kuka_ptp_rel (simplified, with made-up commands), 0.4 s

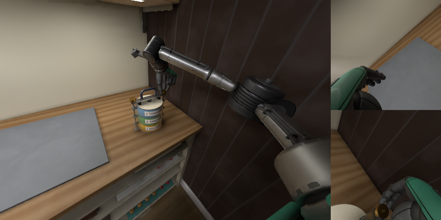R joints 98 34 -75 78 48 -105 86, 637 -230 201, 0 -1 -100, 62 -78 0, 21, tips 16 26 125, 24 63 126, 6 62 126, -10 43 56, -22 42 51. L joints 100 85 -54 124 83 -97 46, 419 332 313, 0 0 -100, -98 -17 0, 96, tips 15 12 123, 21 -106 124, 4 -106 125, -13 -107 122, -28 -104 102. Torso joints 226. Base. Camera 150 -33 462, 74 -32 -59, -36 -93 5

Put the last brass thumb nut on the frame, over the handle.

R: PTP_REL {A1 -1.31, A2 8.39, A3 1.68, A4 7.89, A5 5.25, A6 14.11, A7 -21.21}
R: GRIP(28.0)
R: SET_thumb({thumb_x -0.3, thumb_y -4.4, thumb_z 1.0})
R: SET_index({index_x 0.1, index_y 4.7, index_z 0.2})
R: SET_middle({middle_x 0.0, middle_y 5.9, middle_z 0.2})
L: PTP_REL {A1 0.17, A2 -0.13, A3 0.13, A4 -0.16, A5 0.07, A6 -0.22, A7 -0.07}
SET_torso({t1 -1.3})
